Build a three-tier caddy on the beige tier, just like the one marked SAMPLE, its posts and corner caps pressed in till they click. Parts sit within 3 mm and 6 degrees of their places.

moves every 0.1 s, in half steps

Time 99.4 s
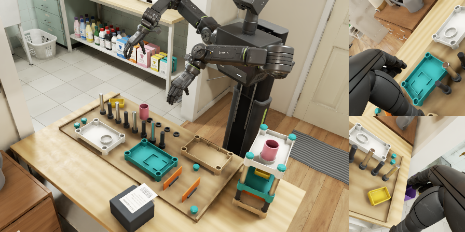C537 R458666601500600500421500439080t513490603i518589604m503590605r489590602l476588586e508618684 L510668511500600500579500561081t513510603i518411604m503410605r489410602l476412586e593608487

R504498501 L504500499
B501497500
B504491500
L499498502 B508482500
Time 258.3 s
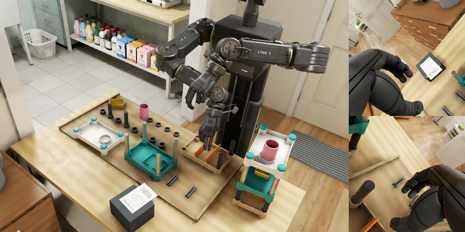C537 R540697475500600500463500407041t513512605i520566605m505567605r492534555l482533550e494640550 L522637457500600500578500563040t513487604i520435605m505434606r491466556l482467550e617600478

R390484581e410456586
R390486581e416462594
R390490581e424476601
R388492581e429484611
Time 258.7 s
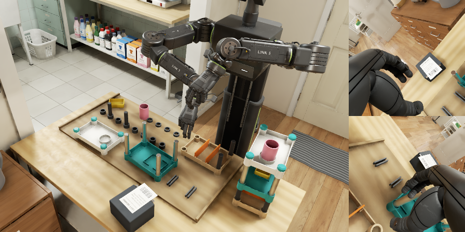C537 R521695489500600500464500407041t513512605i520566605m505567605r492534555l482533550e479633566 L522637457500600500578500563040t513487604i520435605m505434606r491466556l482467550e617601478

R388492581e437496618
R388494581
R390496581
R391498579
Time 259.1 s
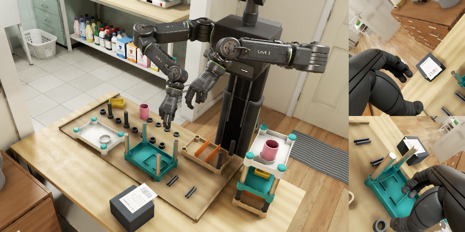C537 R501694503500600500464500407041t513512605i520566605m505567605r492534555l482533550e469633587 L522637458500600500578500563040t513487604i520435605m505434606r491466556l482467550e617601478

R391500579
R393502580e485494613
R391504579e493494607
R393506578e500496601
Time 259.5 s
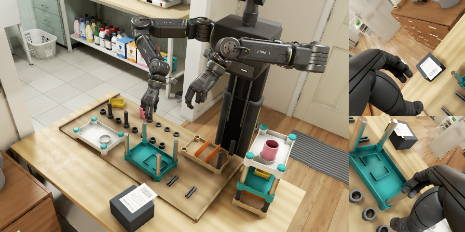C537 R481694517500600500464500407041t513512605i520566605m505567605r492534555l482533550e465632609 L522637458500600500578500563040t513487604i520435605m505434606r491466556l482467550e617601478

R393512578499500502500e506502595
R394516576e511506586
R397524575e512506572
R405532569
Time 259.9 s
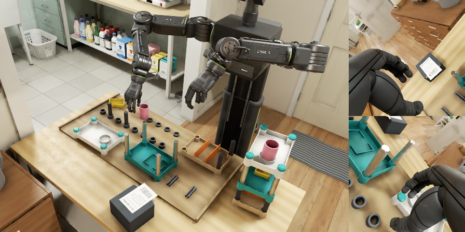C537 R461697530500600500464500407041t513512605i520566605m505567605r492534555l482533550e467633625 L522637458500600500578500563040t513487604i520435605m505434606r491466556l482467550e616601478

R430536552
R454538535
R479528518
hold
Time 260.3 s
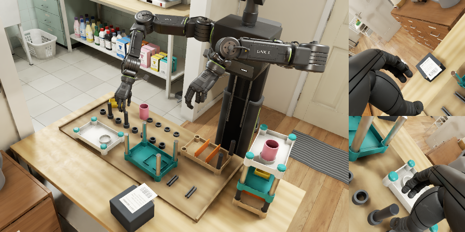C537 R451704538500600500464500407041t513512605i520566605m505567605r492534555l482533550e468634630 L522637458500600500578500563040t513487604i520435605m505434606r491466556l482467550e616601477

hold
hold
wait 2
R505498497
R508498496
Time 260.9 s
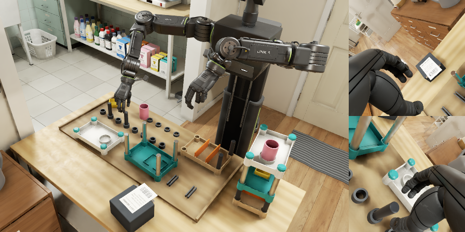C537 R451704538500600500464500407041t513512605i520566605m505567605r492534555l482533550e468634630 L522637458500600500578500563040t513487604i520435605m505434606r491466556l482467550e616601478

hold
hold
hold
R502512501t500501500i500498500m500499500
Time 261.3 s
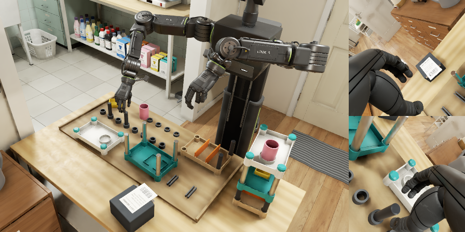C537 R451704538500600500464500407041t513512605i520566605m505567605r492534555l482533550e468634630 L522637458500600500578500563040t513487604i520435605m505434606r491466556l482467550e616601478

R501526503t500505500i500495500m500496500
R501542503501500498500m500496500
R502546501t500505500i500495500m500496500
R502542501t500504500i500495500m500496500
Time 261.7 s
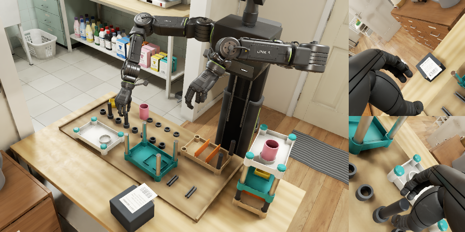C537 R451711538501600500464500407031t513517605i520560605m505562605r492534555l482533550e468636628 L522637458500600500578500563040t513487604i520435605m505434606r491466556l482467550e616601478

R504530501t500504500i500495500m500496500
R504516501t500504500i500495500m500496500
Rt500504500i500495500m500496500
Rt500505500i500495500m500496500
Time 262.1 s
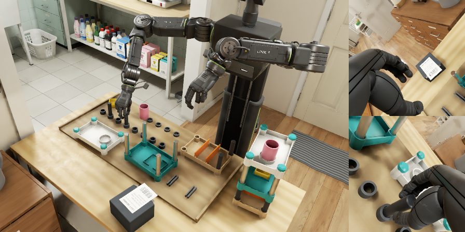C537 R451715538501600500464500407021t513522605i520554606m505557605r492534555l482533550e468638627 L522637458500600500578500563040t513487604i520435605m505434606r491466556l482467550e616601477

Rt500505500i500495500m500496500
Rt500504500i500494500m500496500
Rt500505500i500494500m500496501
Rt500500499i500499499m500496500
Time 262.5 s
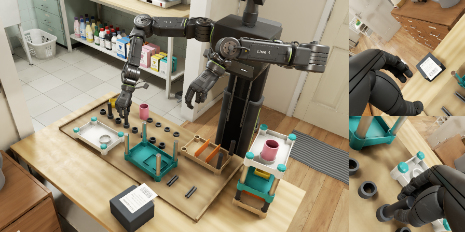C537 R451714538501600500464500407014t513525605i520550606m505552606r492534555l482533550e468638627 L522637458500600500578500563040t513487604i520435605m505434606r491466556l482467550e616601478

R502494501t500500499m500495500
R502478501t500504499i500496499m500499499
R504458499t501510498i499494499m500499499
R515450499t501513497i499493498m500498498r500500498l501500498
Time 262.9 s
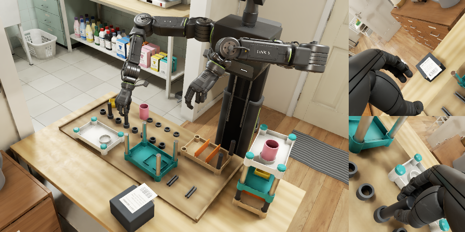C537 R451710538500600500464500407012t512525605i520549606m505552605r492534555l482533550e468637628 L522637458500600500578500563040t513487604i520435605m505434606r491466556l482467550e616601478

R530450493m500496498
R562454485i499493498r500500498e498484499
R591456476r500500498l500500498
R614460469t502512497i498493498m500495498r500500498
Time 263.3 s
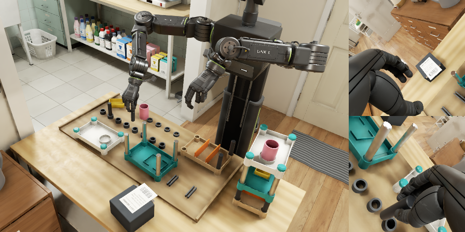C537 R462702535500600500464500407012t512526605i521549606m505551605r492534552l482533547e468634628 L522637458500600500578500563040t513487604i520435605m505434606r491466556l482467550e616601477

R623466466t502513496i498492497r500500498l500500498
R628470465t502514496m500494498r500500498l501501498
R630472466r500500498
R630474466r500500498l500501498e490496418
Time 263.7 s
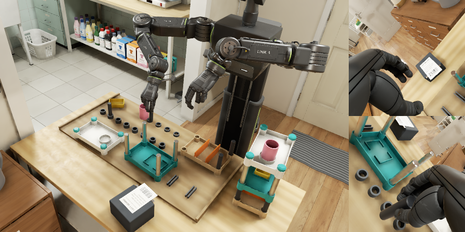C537 R485697528500600500463500407011t512526605i520549606m505551605r492534550l483534545e466635620 L522637458500600500578500563040t513487604i520435605m505434606r491466556l482467550e616601477

R632478466i498492497r500501498
R632480466
R630480466
R630484466e517492369
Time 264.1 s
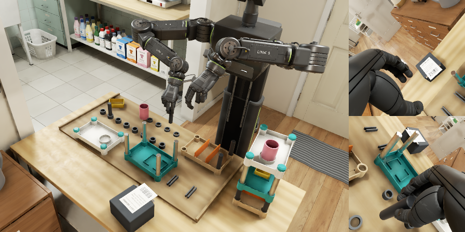C537 R508694522500600500463500407011t512526605i520549606m505551605r492535548l482535544e466635602 L522637458500600500578500563040t513487604i520435605m505434606r491466556l482467550e616601478

R632486466m500495498r500501499l500501499e530468354 Le498498499
R630490466e547448347
R622494469e562438354
R597502476e563442382
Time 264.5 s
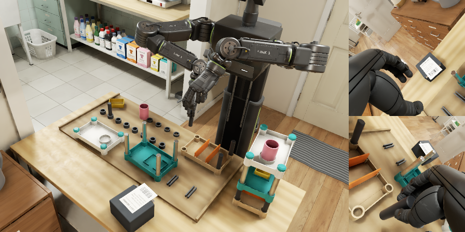C537 R530692516500600500464500407011t512526605i520549606m505551605r492536547l482536543e473627576 L522637457500600500578500563040t513487604i520435605m505434606r491466556l482467550e616600478

R571510484e554460415
R539508492e532478454
hold
hold
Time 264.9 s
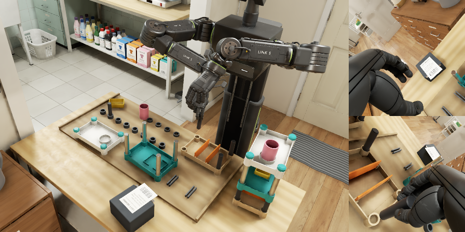C537 R537694514500600500464500407011t512526605i520549606m505551605r492536547l482536543e480622565 L523637457500600500578500563040t513487604i520435605m505434606r491466556l482467550e616601478

hold
hold
R501500503499500502500
Rt503514496i498491497
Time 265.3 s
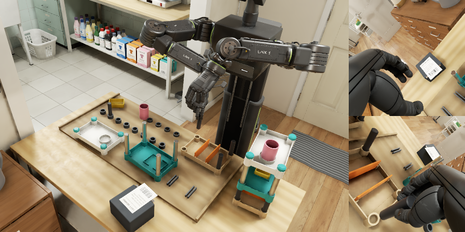C537 R537694514500600500464500407011t512526605i520549606m505551605r492536547l482536543e480622565 L522637457500600500578500563040t513487604i520435605m505434606r491466556l482467550e616601478

R501508503e501500496
R499522502499500497500e504498495
R497540501497500497500e505504491
R497552501e506522489
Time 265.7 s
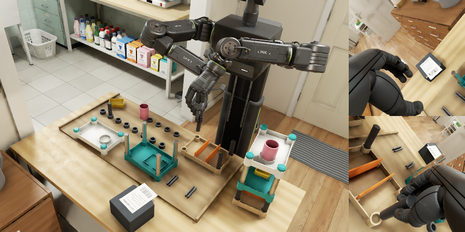C537 R536699514501600499464499407011t513526605i520549606m505551605r492536547l482536543e481622564 L522637457500600500578500563040t513487604i520435605m505434606r491466556l482467550e617600478

R499550502e501530492
R501540503e500528494
R501526503
R501516503
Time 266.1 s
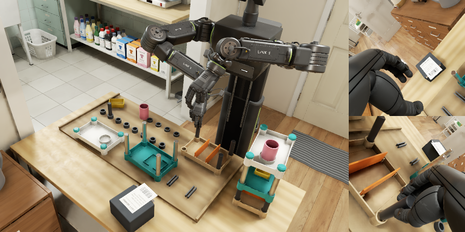C537 R536705514501600499464499407011t513526605i520549606m505551605r492536547l482536543e482627562 L522637457500600500578500563040t513487604i520435605m505434606r491466556l482467550e616601478

R501512503
R501514503
R501516503
R501516503
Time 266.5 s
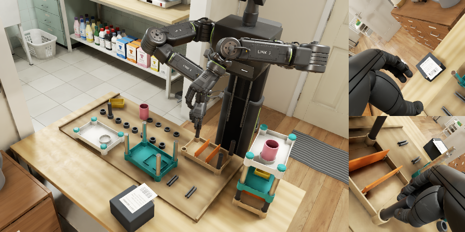C537 R536708514501600499464499407011t513526605i520549606m505551605r492536547l482536543e482629562 L522637457500600500578500563040t513487604i520435605m505434606r491466556l482467550e616601478

R501512503
hold
R501502503
hold
hold
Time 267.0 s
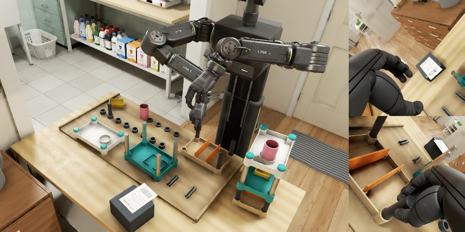C537 R536709514501600498464499407011t513526605i520549606m505551605r492536547l482536543e482630561 L522637457500600500578500563040t513487604i520435605m505434606r491466556l482467550e616601478

R499510502t502510497i499492497m500497499
R499520502502498501500t501503499i500497499m500499499
R499536502504498501500t500499500i500501500m500501500
R500548500t500499500i499502500m500502500e510528489
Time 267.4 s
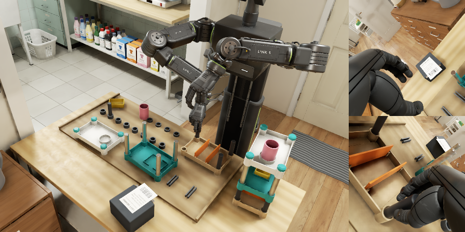C537 R536713514501600500464500407013t513524605i521549606m505552605r492536547l482536543e482632561 L523637458500600500578500563040t513487604i520435605m505434606r491466556l482467550e616601478

R499548496t500498500i500503500m500502500
R500542494t500498500i500503500m500502500
R499536496t500495500i500507500m500505500r500499501l500499501
R500532500t500490500i499513500m500510501r500499504l500500502
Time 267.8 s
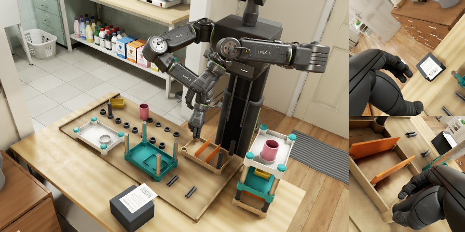C537 R536721513501600500464501407023t513520605i520555606m505556605r492535548l482535543e484637560 L522637457500600500578500563040t513487604i520435605m505434606r491466556l482467550e616601478

R500530500t500484499i499516499m500515500r500499503l500499503
R500528500t500488499m500511500r500499506l501498505
R499530502t500494500i500506500e508518494
R499534504t500501500l500500502
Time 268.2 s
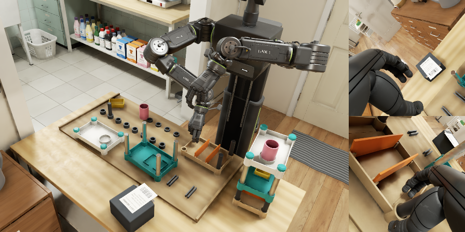C537 R536723512500600499465499407049t513507604i520569605m505569605r492534554l482533548e484640559 L523637458500600500578501563040t513487604i520435605m505434606r491466556l482467550e616600478

R499532504r500500502l500500501
Rl500500501
hold
Rl500500501
hold
R498528506t500502500i500498500m500498500
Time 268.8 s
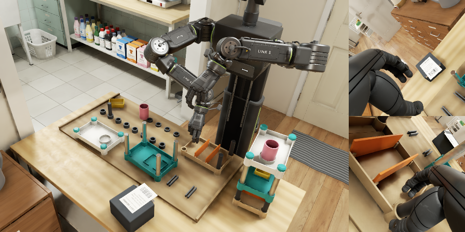C537 R536723512500600499465499406047t513510604i520569606m505569605r492534555l482533550e485639559 L523637458500600500578500563040t513487604i520435605m505434606r491466556l482467550e616601478

R500508506t500505500
R500482506t500502500
R499440504t500504500i500498500m500498500e491458508
R499402502t500499500i500499500m500499500e488428511 Le500498500
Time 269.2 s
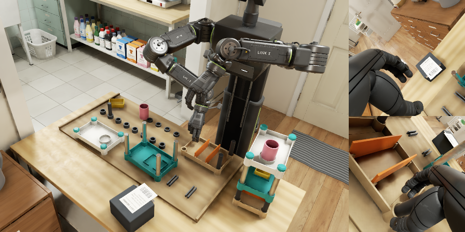C537 R536720512500600500464501407041t513513604i520567606m505567605r492534555l482533550e484637560 L522637457500600500578500563040t513487604i520435605m505434606r491466556l482467550e616601478

R503390505e492418512
R502406507
R484434511
R461456516
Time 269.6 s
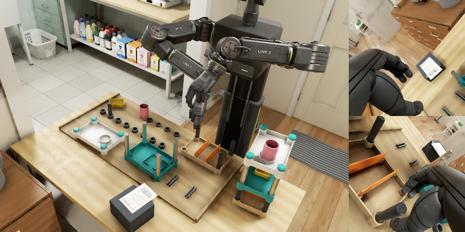C537 R535703513500600500464500407041t513512604i520566606m505566605r492534555l482533550e482625563 L523637458500600500578500563040t513487604i520435605m505434606r491466556l482467550e617600478

R427470528
R402478539e446468602
R387484548e446478623
R381490553e448506643
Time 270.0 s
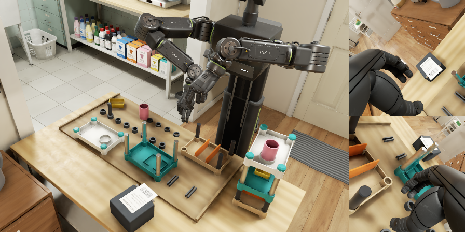C537 R520698519501600500465500406041t513512604i520566606m505566605r492534555l482533550e473619579 L522637457500600500578500563040t513487604i520435605m505434606r491466556l482467550e617600478

R379494552e453532657
R377496551e467544660
R377498551e483536650
R378500549499502502500e498536637
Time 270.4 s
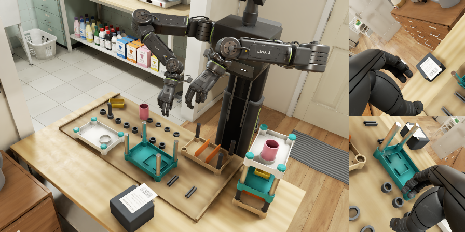C537 R498697528501600500465500406041t513512604i520566606m505566605r492534555l482533550e466625608 L522637458500600500578500563040t513487604i520435605m505434606r491466556l482467550e617600478

R378502549
R378502549
R378500549
R378504549
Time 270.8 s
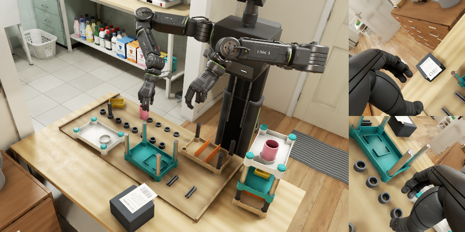C537 R476698536501600500464500407042t513512604i520566606m505566605r492534555l482533550e468629628 L522637458500600500578500563040t513487604i520435605m505434606r491466556l482467550e616601478

R378504549
R380506550
R380508550
R380510550
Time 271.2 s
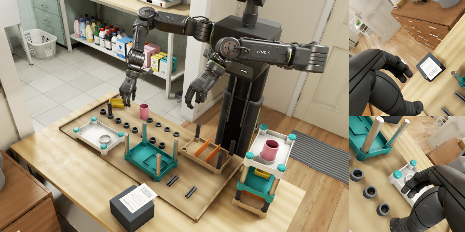C537 R454699545501600500464500407042t513512604i520566606m505566605r492534555l482533550e471632638 L522637458500600500578500563040t513487604i520435605m505434606r491466556l482467550e616601478

R382512549
R388514544
R409518537
R436518527
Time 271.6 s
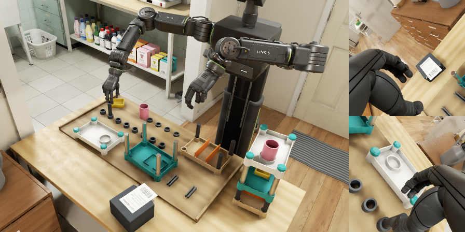C537 R433702553501600500464500407042t513512604i520566606m505566605r492534555l482533550e471633638 L522637458500600500578500563040t513487604i520435605m505434606r491466556l482467550e616601478

R468512514
R487504506
hold
R504498501
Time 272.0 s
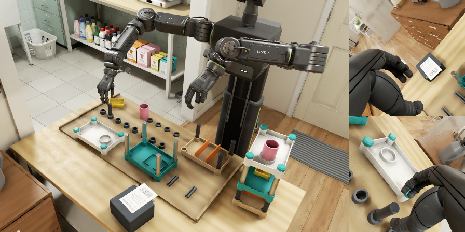C537 R429704555500600500464500407042t513512604i520566606m505566605r492534555l482533550e471633637 L522637458500600500578500563040t513487604i520435605m505434606r491466556l482467550e616601478

hold
R504500501t500503500i500497500m500497500
R504512499t500505500i500495500m500495500
R504528499i500494500m500495500
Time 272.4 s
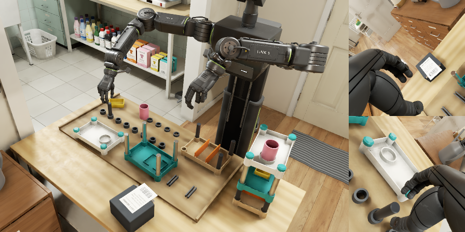C537 R429705555500600500464500407037t513514604i520564606m505564605r492534555l482533550e471633637 L522637458500600500578500563040t513487604i520435605m505434606r491466556l482467550e616601478

R506540500t500504500i500494500m500495500
R504546499t500504500i500494500m500495500
R504540499i500494500m500495500
R504530499t500504500i500494500m500495500
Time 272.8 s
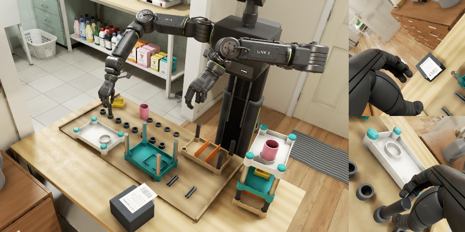C537 R429712555500600500464500407025t513519604i520556606m505557605r492534555l482533550e470635634 L522637458500600500578500563040t513487604i520435605m505434606r491466556l482467550e616601478

R504516501501500503500t500504500i500494500m500495500
Rt500504500i500494500m500495500
Rt500504500i500494500m500495500
Rt500504500i500494500m500495500
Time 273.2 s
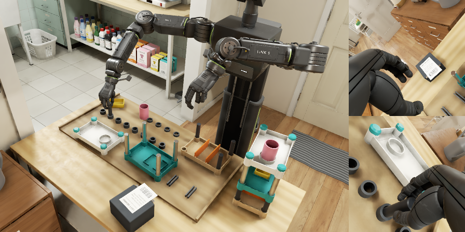C537 R429715555499600500464500407015t513523604i520549606m505551605r492534555l482533550e469635633 L522637458500600500578500563040t513487604i520435605m505434606r491466556l482467550e616601478

Rt500499500m500495500
Rt500503499i500497499m500499499
Rt500509498i499496498m500498498r500500498l500500499
R502496501t501515496i499495497m500497497l500500498
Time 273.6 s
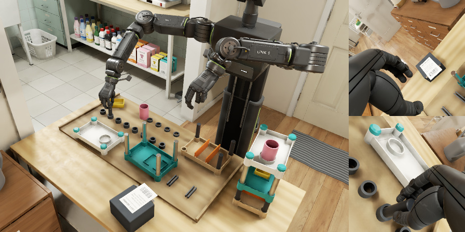C537 R429715555499600500464500407013t513522604i520547606m505550605r492534555l482533550e469635633 L522637458500600500578500563040t513487604i520435605m505434606r491466556l482467550e616601478

R504478501m500495498r500500497l501500498
R504458499i498493498m499494498l501500498
R513450494500502500500r500500498l501500498
R527452484r500500498
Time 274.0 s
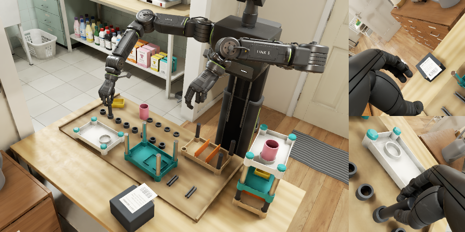C537 R430710555500600500464500407011t513524604i520547606m505550605r492534552l483533547e470634636 L522637458500600500578500563040t513487604i520435605m505434606r491466556l482467550e616601478

R551458467500504500500r500500498l500500498
R576460450500506500500
R595464437500508500500i499493497r500500498l500500498
R605468432500508500500
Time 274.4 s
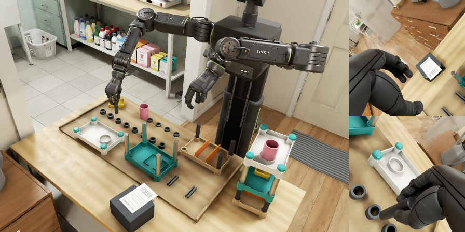C537 R441703547499600501461500408011t513524604i520547606m505550605r492534550l482533545e470633636 L522637458500600500578500563040t513487604i520435605m505434606r491466556l482467550e616601478

R608472429498508499500
R610474430498508499500r499501498l500501499
R611476428498510499500
R611478428500510500500
